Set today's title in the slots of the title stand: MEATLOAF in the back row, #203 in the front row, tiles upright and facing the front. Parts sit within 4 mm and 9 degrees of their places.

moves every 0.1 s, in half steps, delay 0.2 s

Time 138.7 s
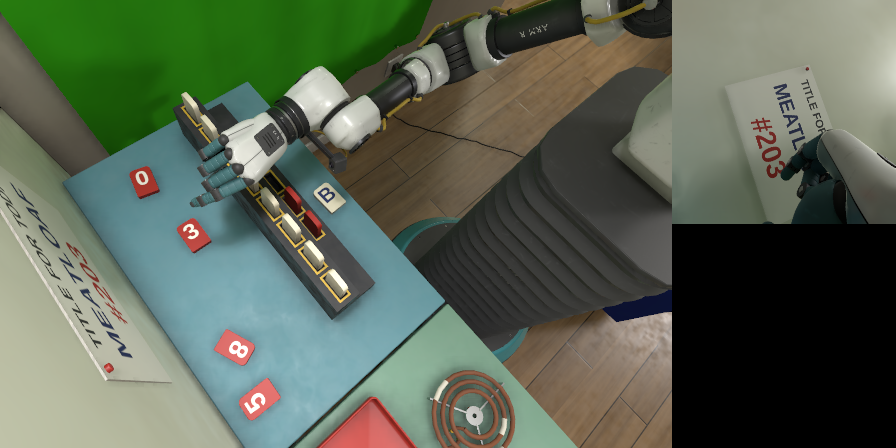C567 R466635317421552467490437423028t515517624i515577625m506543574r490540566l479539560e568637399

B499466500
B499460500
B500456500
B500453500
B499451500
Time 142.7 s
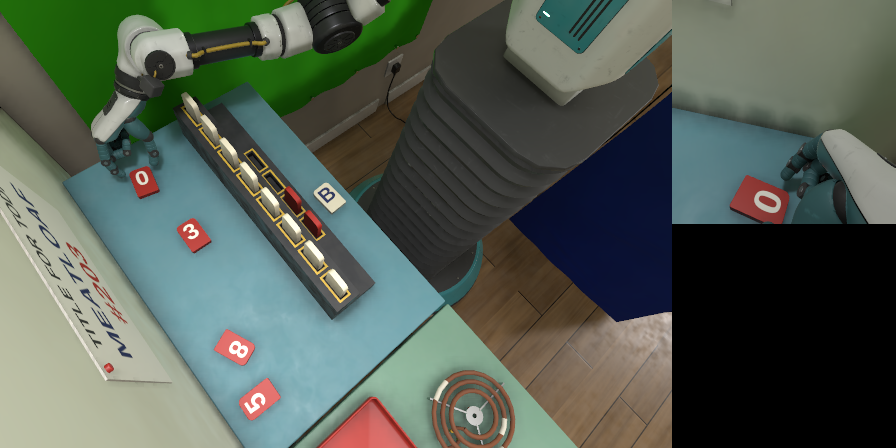C567 R422674347520591465413500450028t515517624i515577625m506543574r490540566l479539560e509629403

hold
R500508500500502500500t500498500i500501500
R500520500500504500500
R500524498
R502516498i500501500
R502508500
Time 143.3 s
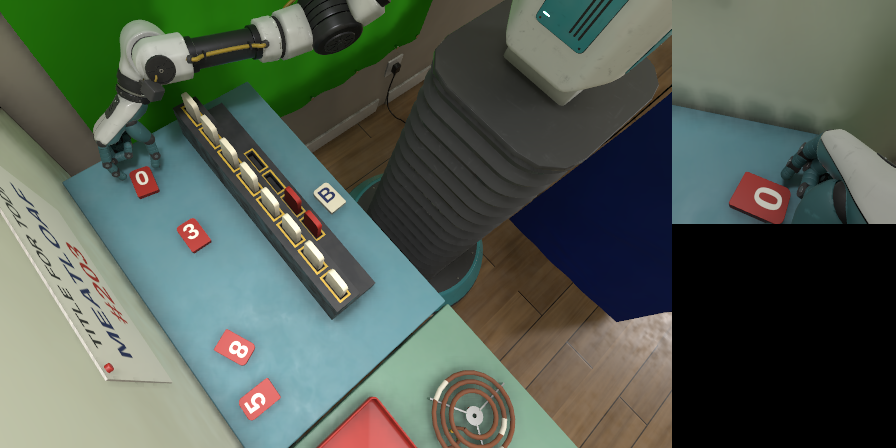C567 R422677348520591464413500451030t515516624i515578625m506543574r490540566l479539560e509629403

hold
hold
R502496500
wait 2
R504496500
Rt500505500i500495500
hold
Rt500505500i500495500
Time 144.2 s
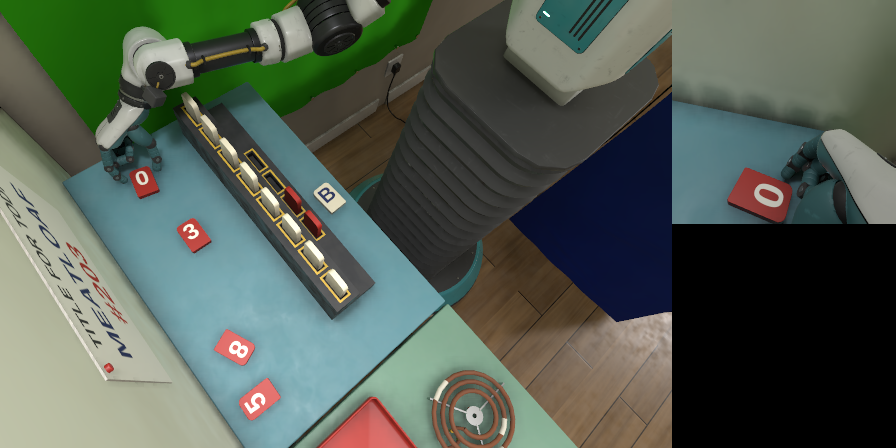C567 R422680347520591464412500452031t515515624i515579625m506543574r490540566l479539560e509628402

Rt500504500i500495500
Rt500503500i500494500
Rt500499500i500498500
Rt500504499i500495499r500500499l500500499
Rt501509498i501491498m500500497r500500497l500500497
Rt501512498i501489498
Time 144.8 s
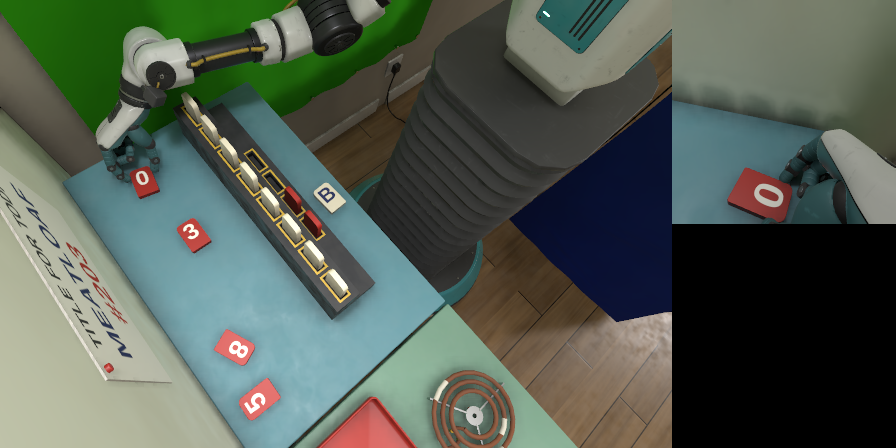C567 R422680347520591464412500452023t515520624i515573626m506543574r490540566l479539560e509628402

Rm500500497r500500497l501500497
R504482498500500502500t500512498i501488497m500500497r500500497
R504460498500498504500t500508499i501492498m500500497l501501498
R506436496499494512500t500505499i501495499m500500497r500500497l500500498
R515418491498486524500m500500497r500501498l500501498
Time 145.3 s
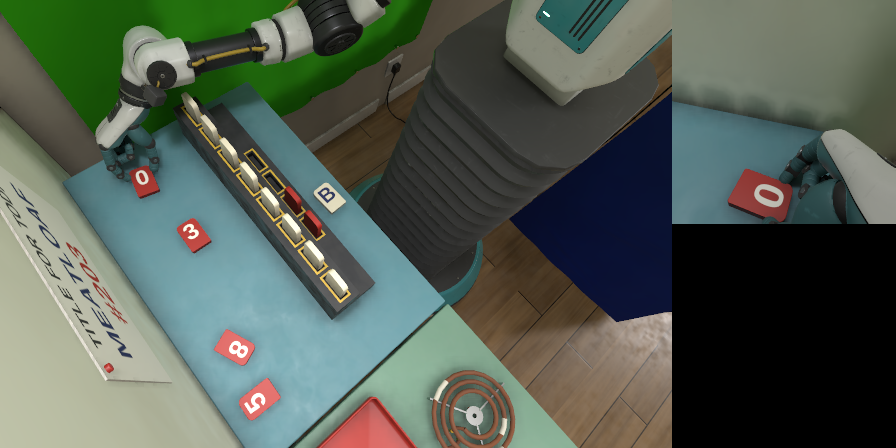C567 R422679347520591464412500452021t515521624i515571625m506543570r490540562l479539556e509629402

R525414486497476534500m500501498
R535412483497470542500t501507499i501494499r500502499
R547414484497466544500t501508499i501493499
R559418482498464548500t501509499i501491499m500500499r499501498l500501499
R569422483500462552500t501510498i501490498m500500498r499501498
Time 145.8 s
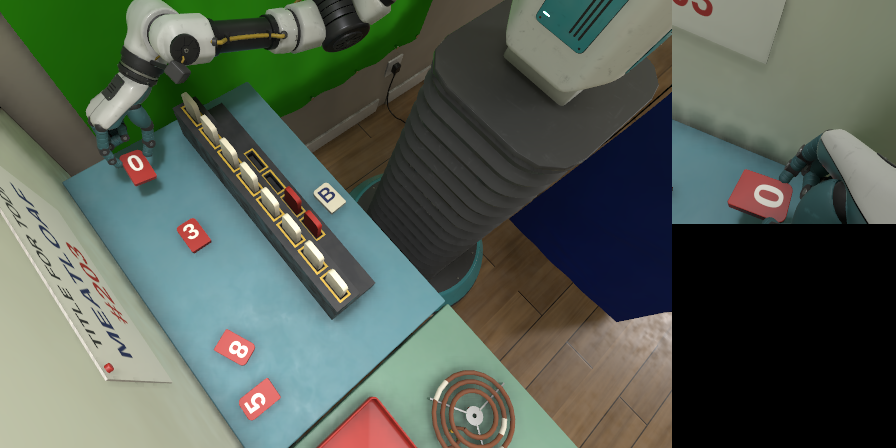C567 R426659345501594465425478438022t515521624i515572625m506544566r490541559l479541553e513634410

R579426484500460554500t501511498i501489498l500501498
R591430487502458556500t501512498i501488498m500501498r500501498
R603436488504456558500
R611444490503454560500
R615454491505454561500
